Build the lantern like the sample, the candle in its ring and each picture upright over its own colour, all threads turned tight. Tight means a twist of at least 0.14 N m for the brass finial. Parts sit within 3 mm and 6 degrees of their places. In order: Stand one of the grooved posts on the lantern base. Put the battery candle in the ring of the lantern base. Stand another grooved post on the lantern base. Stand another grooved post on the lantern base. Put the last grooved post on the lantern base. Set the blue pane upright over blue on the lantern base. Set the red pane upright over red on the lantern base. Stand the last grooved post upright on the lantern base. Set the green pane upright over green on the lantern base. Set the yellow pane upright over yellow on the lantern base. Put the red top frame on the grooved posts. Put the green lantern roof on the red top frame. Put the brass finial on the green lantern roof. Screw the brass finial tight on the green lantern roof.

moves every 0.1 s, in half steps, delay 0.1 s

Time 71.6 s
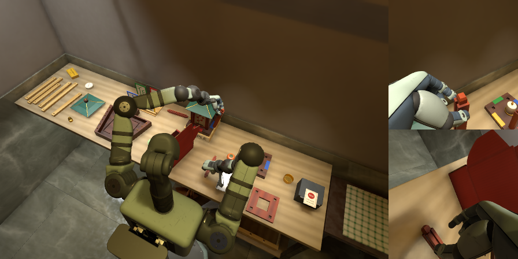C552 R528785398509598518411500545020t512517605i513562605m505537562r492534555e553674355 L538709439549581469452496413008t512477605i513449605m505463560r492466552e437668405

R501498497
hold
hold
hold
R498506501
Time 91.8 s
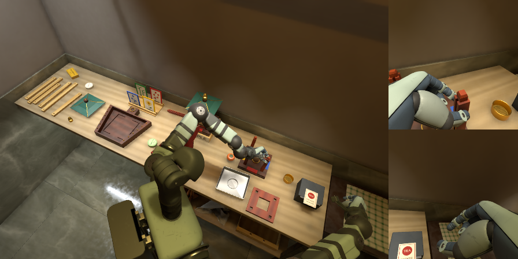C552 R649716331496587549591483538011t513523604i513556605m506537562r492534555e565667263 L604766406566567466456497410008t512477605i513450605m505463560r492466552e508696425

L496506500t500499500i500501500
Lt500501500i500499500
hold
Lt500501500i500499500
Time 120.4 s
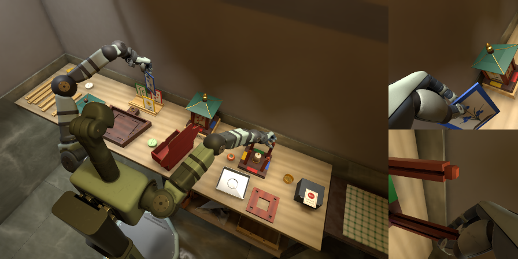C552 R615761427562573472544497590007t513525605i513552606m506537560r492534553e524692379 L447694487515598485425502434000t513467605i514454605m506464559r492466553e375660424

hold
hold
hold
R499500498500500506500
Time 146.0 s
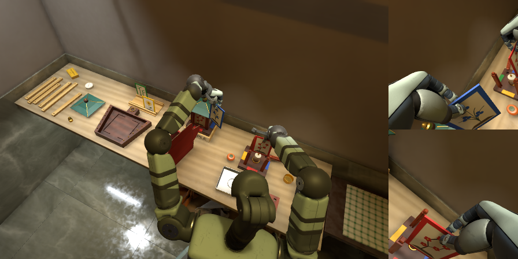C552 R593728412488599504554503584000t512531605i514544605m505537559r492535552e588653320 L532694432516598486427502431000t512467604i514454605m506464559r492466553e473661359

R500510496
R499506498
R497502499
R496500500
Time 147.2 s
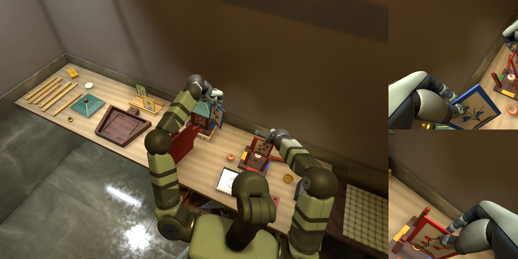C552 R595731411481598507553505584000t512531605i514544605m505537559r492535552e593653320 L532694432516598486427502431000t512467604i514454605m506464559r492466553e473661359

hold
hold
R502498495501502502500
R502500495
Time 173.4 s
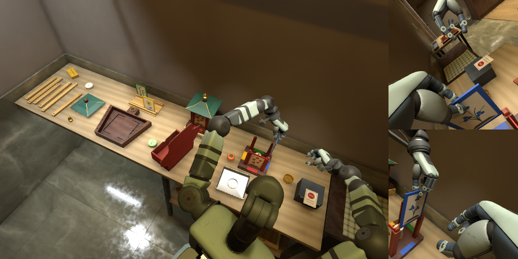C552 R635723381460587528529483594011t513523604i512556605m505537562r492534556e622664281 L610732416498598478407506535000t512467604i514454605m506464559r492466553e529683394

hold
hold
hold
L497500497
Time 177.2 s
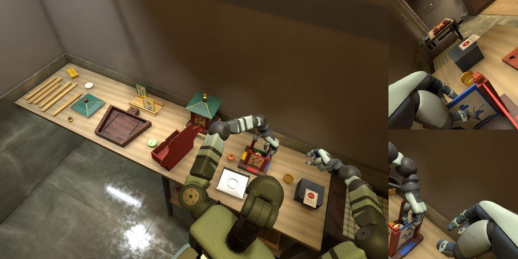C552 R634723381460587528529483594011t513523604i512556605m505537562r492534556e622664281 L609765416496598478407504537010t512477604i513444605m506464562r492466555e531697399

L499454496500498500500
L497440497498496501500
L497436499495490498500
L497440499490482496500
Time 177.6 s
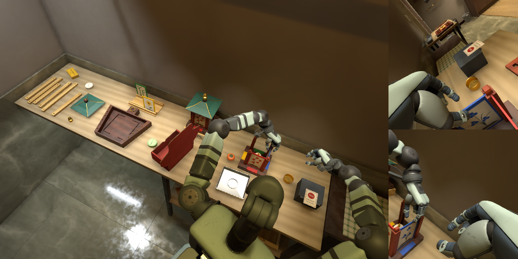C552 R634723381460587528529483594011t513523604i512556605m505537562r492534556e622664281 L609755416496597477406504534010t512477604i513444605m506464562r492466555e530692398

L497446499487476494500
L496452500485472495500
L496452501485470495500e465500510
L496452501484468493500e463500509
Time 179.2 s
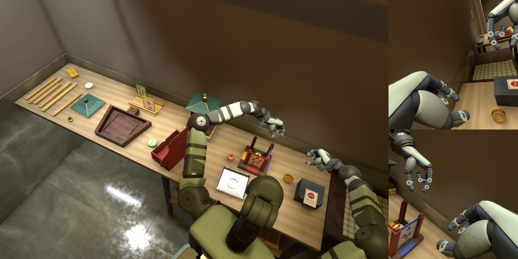C552 R634723382460587528528483594011t513523604i512556605m505537562r492534556e621664282 L608728417525587457404516477010t512477604i513444605m506464562r492466555e507686401

B494529525
B492539534
B490547542
B489553547
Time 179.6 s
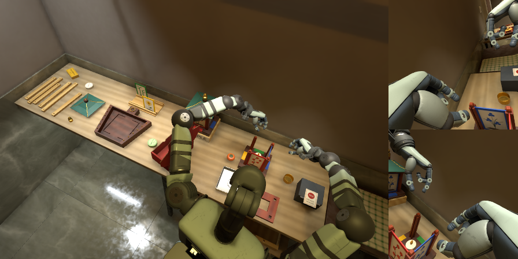C552 R614723398457587524521483596011t513523604i512556605m505537562r492534556e612664295 L585728431528587459406516470010t512477604i513444605m506464562r492466555e490686405

B489555549
B489554548
B489551546
B490546541
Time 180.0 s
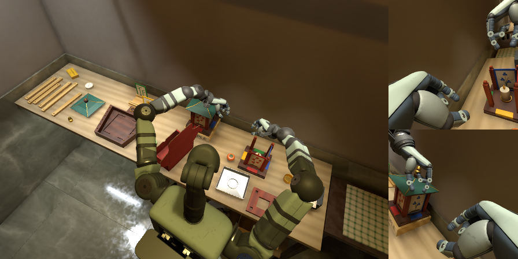C552 R569723427454587517504483599011t513523604i512556605m505537562r492534556e583664326 L536728454535587464413517454010t512477604i513444605m506464562r492466555e443686413

B492539535
B494529526
B496518516
B499507507
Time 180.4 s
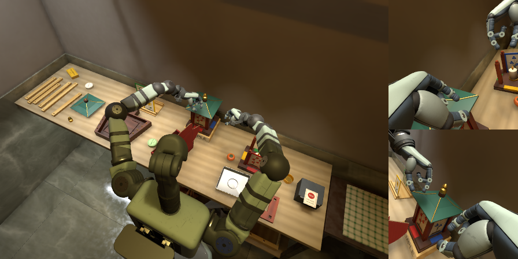C552 R546723437453588513496483599011t513523604i512556605m505537562r492534556e569664337 L510728462538586467417517448010t512477604i513444605m506464562r492466555e423686413

B501507507
B503516515
B505529526
B506540536
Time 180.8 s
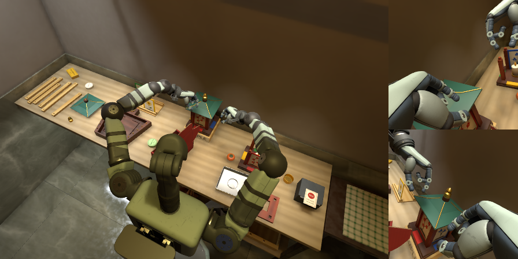C552 R540723441452587512493483598011t513523604i512556605m505537562r492534556e564664343 L504728464538587469418516445010t512477604i513444605m506464562r492466555e416686414

B507549543
B507553548
B507555550
B507554549
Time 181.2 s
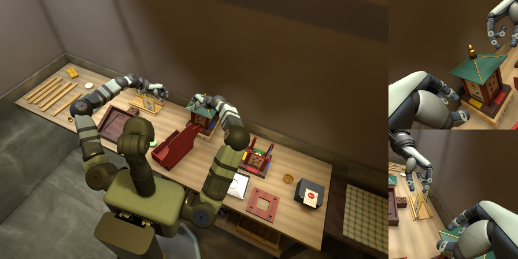C552 R499724462452587504479484596011t513523604i512556605m505537562r492534556e541664365 L460729481543586474427517434010t512477604i513444605m506464562r492466555e385686416

B507551546
B506545542
B505537535
B504528525
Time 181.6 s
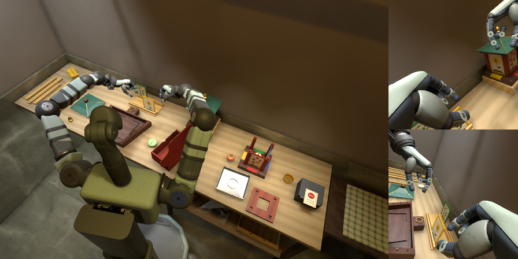C552 R459723476452587498466483593011t513523604i512556605m505537562r492534556e514664386 L418728488546586481437517424010t512477604i513444605m506464562r492466555e351686415

B503516515
B502507507
L511498496 B505508509
B511518519
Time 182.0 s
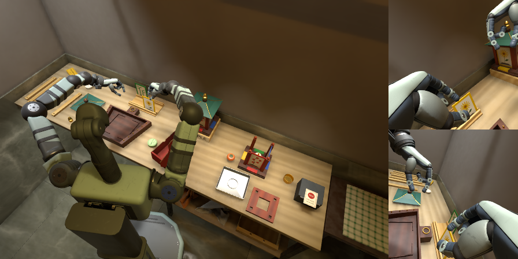C552 R447723479451587496462483591011t513523604i512556605m505537562r492534556e501664394 L405728489546587483440517421010t512477604i513444605m506464562r492466555e338686413

B517531531
B522541541
B526549549
B528553553
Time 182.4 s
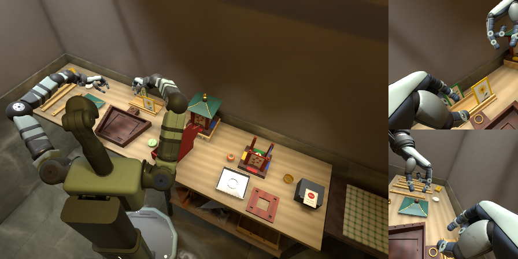C552 R412724492452587489451483585011t513523604i512556605m505537562r492534556e477664414 L369729497549587489451516415010t512477604i513444605m506464562r492466555e313686412

B528553553
B526550551
B523545546
B520537538
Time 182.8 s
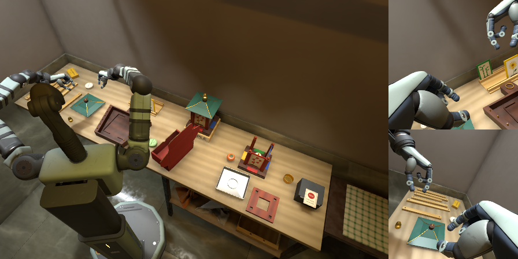C552 R371724500454587483439483578011t513523604i512556605m505537562r492534556e451664430 L328728500550587496463517409010t512477604i513444605m506464562r492466555e287686408

B515527528
B509516516
hold
hold
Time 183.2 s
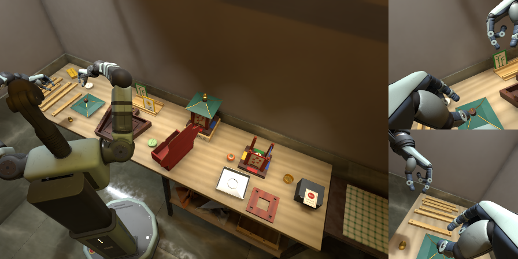C552 R348724503456587480434484573011t513523604i512556605m505537562r492534556e430664440 L305729499550586499470517406010t512477604i513444605m506464562r492466555e269686404

hold
hold
hold
hold
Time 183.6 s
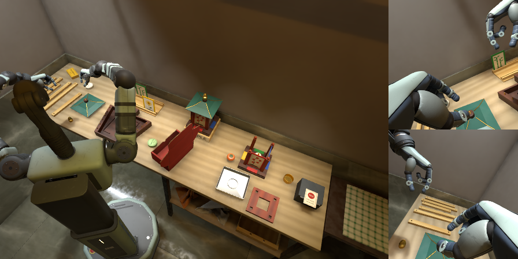C552 R351723502455587480434483573011t513523604i512556605m505537562r492534556e430664440 L308728498550587499469517406010t512477604i513444605m506464562r492466555e270686404

hold
hold
hold
hold
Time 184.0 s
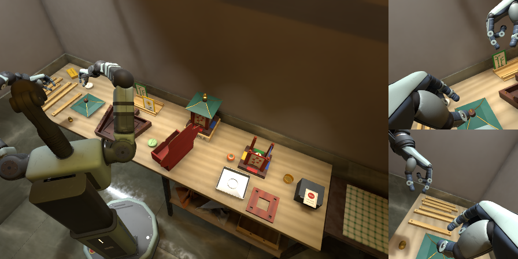C552 R350723502455587480434483573011t513523604i512556605m505537562r492534556e430664440 L307728498550587499470517406010t512477604i513444605m506464562r492466555e270686404

R510504503500504500500
R520510511499510498500
R539516521499520496500
R555524530498526494500
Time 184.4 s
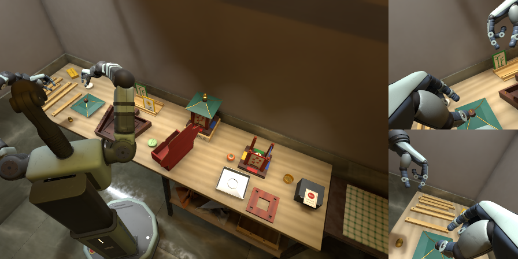C552 R353725504455588482438484577011t513523604i512556605m505537562r492534556e430664440 L307728499550587499470517406010t512477604i513444605m506464562r492466555e270686404

R564528537497530493500
R568530540497534493500
R565530538497534493500
R565530538497534493500
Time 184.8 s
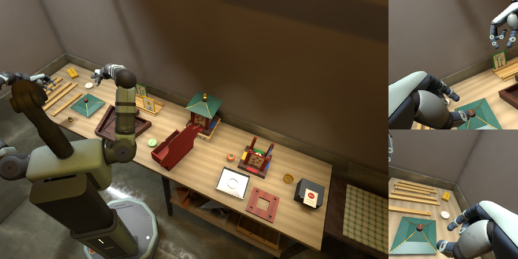C552 R369732514457590492460490591011t513523604i512556605m505537562r492534556e433663439 L307728498550587499470517406010t512477604i513444605m506464562r492466555e270686404

R565532538497534493500
R565532538497534493500
R565532538497532493500
R568532540497532493500
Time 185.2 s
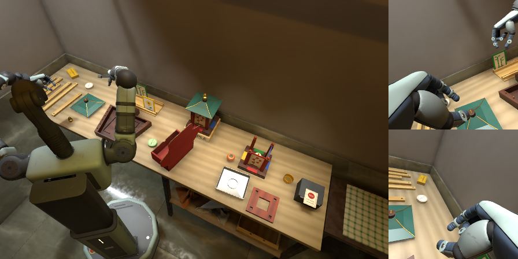C552 R382739523461592499482493598011t513523604i512556605m505537562r492534556e433664440 L307728498550587499470517406010t512477604i513444605m506464562r492466555e270686404

R566530540497534493500
R565530538497534493500
R565530538497534493500
R565532538497534493500
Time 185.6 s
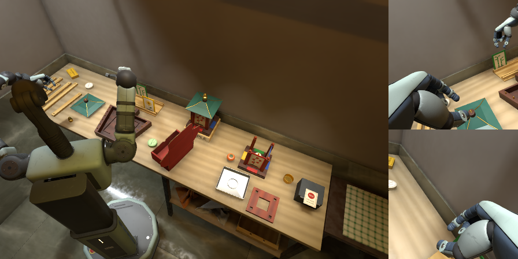C552 R396746532466594506507496600011t513523604i512556605m505537562r492534556e432667443 L307728499550587499470517406010t512477604i513444605m506464562r492466555e270686404

R563532539497534493500
R563530539497534493500
R562530537497532493500
R557528533498528494500
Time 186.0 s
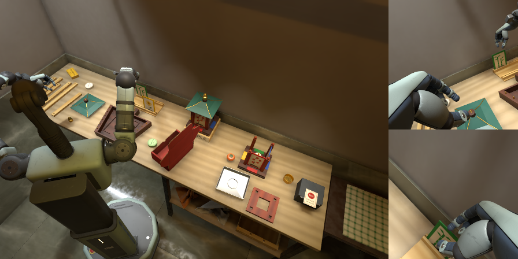C552 R412754543475596512535498594011t513523604i512556605m505537562r492534556e429676450 L307728499550587499470517406010t512477604i513444605m506464562r492466555e270686404

R542520524499522496500
R527510513499514496500
R512504504
R504500499
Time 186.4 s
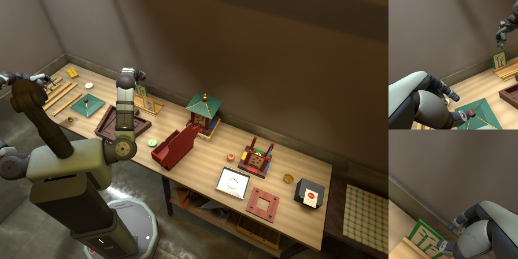C552 R419758547479597513545498589011t513523604i512556605m505537562r492534556e427681453 L307728499550587499470517406010t512477604i513444605m506464562r492466555e269686404

hold
hold
R501504502
R500512506
R500524511502500499500
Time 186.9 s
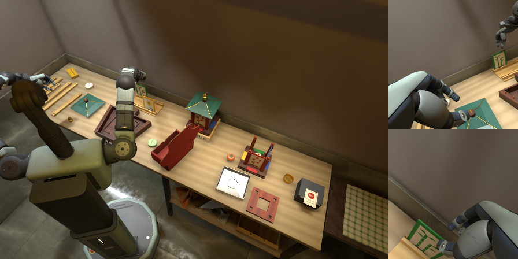C552 R419758547479597513545498589011t513523604i512556605m505537562r492534556e427681453 L307728498550587499470517406010t512477604i513444605m506464562r492466555e269686404

R500532515
R499536513
R499534507
R501530502
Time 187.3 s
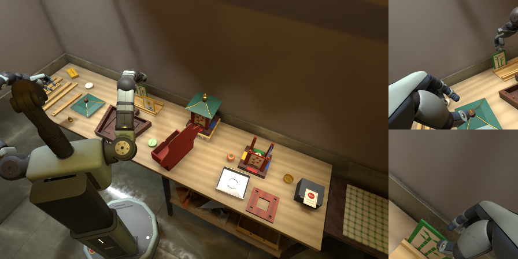C552 R418765550479597514545497589011t513523604i512556605m505537562r492534556e426688456 L307728499550587499470517406010t512477604i513444605m506464562r492466555e270686404

R501526497
R501514497
hold
hold
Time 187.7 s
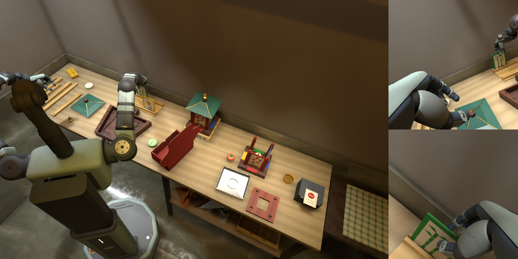C552 R418771551479597514545497589011t513523604i512556605m505537562r492534556e426692458 L307728499550587499470517406010t512477604i513444605m506464562r492466555e269686404

Rt500501500i500499500
Rt500504500i501495500
hold
Ri501495500
Rt500503500i500495500
Ri500496500
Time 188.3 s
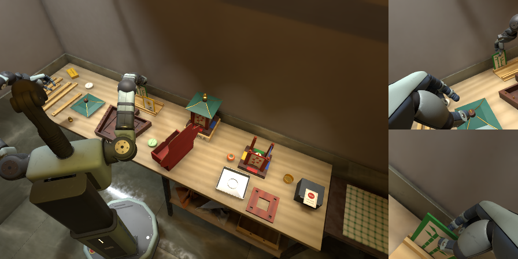C552 R418770551479597514545497589005t513526604i513551605m505537562r492534556e426692458 L307728499550587499470517406010t512477604i513444605m506464562r492466555e269686404

Rt500503500i500495500
Rt500503500i501495500
Rt500503501i501495500
Rt500503500i501496499
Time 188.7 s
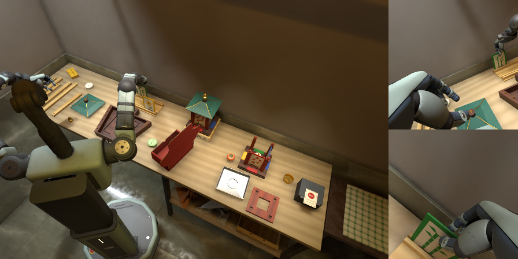C552 R418770551479597514545497589000t513529604i514546606m505537562r492534556e426692458 L307728499550587499470517406010t512477604i513444605m506464562r492466555e269686404

Rt500504500
Rt500502499i500497499
R503496497t500503499i500496499m500500499r500500499
R503480497m500500498r500500498
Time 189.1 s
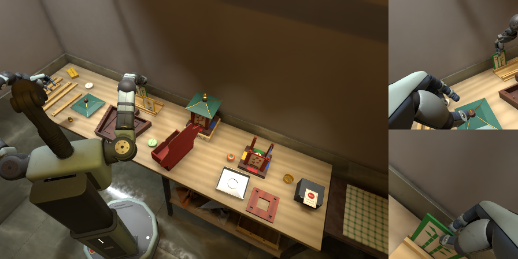C552 R418770551479597514545497589000t513531605i514544605m505537562r492534556e426692458 L307728499550587499470517406010t512477604i513444605m506464562r492466555e269686404

R501464497
R500452496m500500498r500500498
R500446496
R501438493
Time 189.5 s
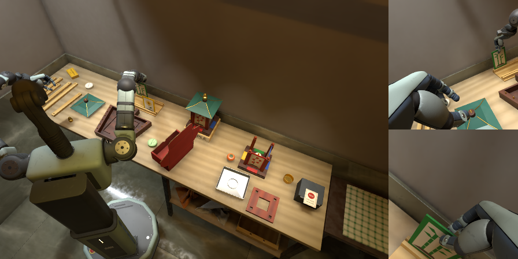C552 R418762551479597514545497589000t513531604i514543605m505537560r492534553e426686455 L307728499550587499470517406010t512477604i513444605m506464562r492466555e269686404

R501432487500496500500
R500422472500486500500
R501414459500478500500
R501412450500474500500
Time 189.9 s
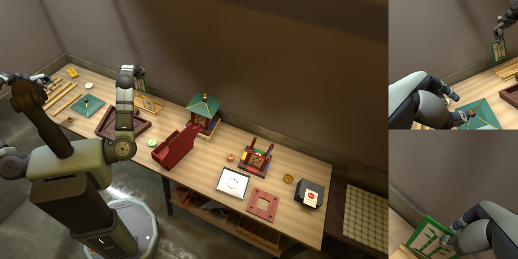C552 R418747547479597512539497592000t513531604i514543605m505537559r492534553e430674448 L307728499550587499470517406010t512477604i513444605m506464562r492466555e269686404

R501412448500472500500
R499414449500470500500
R499414449500470500500
R499414449500472500500
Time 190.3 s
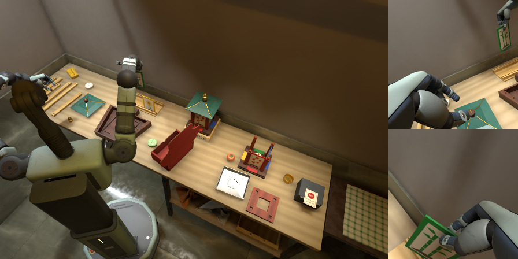C552 R418730537477597508521496598000t513531604i514543605m505537559r492534553e435663439 L307728498550587499470517406010t512477604i513444605m506464562r492466555e269686404

R500414451500472500500
R499414449500472500500
R501414448498472501500
R500418451498474501500
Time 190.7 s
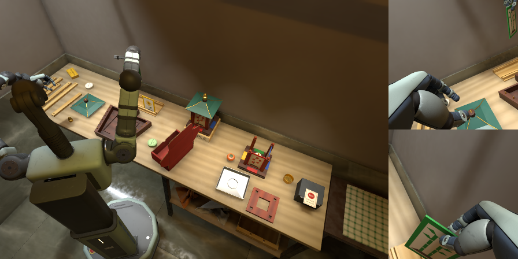C552 R417711526475597504499496600000t513531604i514543605m505537559r492534553e441655428 L307728498550587499470517406010t512477604i513444605m506464562r492466555e270686404

R500426457500476500500
R500446468500482500500
R501466480500488500500
R501484491
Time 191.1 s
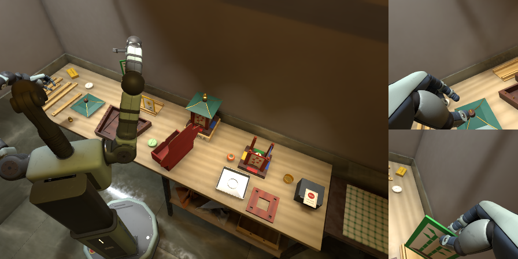C552 R417695517475597499482497598000t513531604i514543605m505537559r492534553e445651420 L307728498550587499470517406010t512477604i513444605m506464562r492466555e270686404

hold
hold
hold
R500498496
